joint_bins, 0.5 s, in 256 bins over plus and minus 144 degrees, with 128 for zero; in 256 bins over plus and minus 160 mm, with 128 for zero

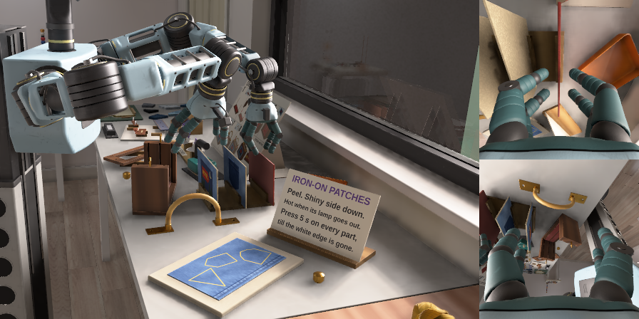R joints 114 56 -101 108 -51 86 19, 395 -149 243, -23 36 -90, -84 -55 0, 112, tips 19 -65 131, 19 65 131, -19 65 131, -19 -65 131. L joints 115 15 -126 72 -59 72 62, 565 101 149, 4 2 -100, 95 30 5, 29, tips 19 22 131, 19 -23 131, -19 -23 131, -19 23 131. Torso joints 657. Base. Camera 454 -1376 603, 3 95 -32, 100 -2 3

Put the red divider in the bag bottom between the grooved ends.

128 128 128 128 128 128 128 255 128 128 128 128 128 128 128 128 128 128 128 128 127 128 128 128 127 127 128 13 128 125 128 128 133 128 128 132 128 128 123 128 128 128 128 128
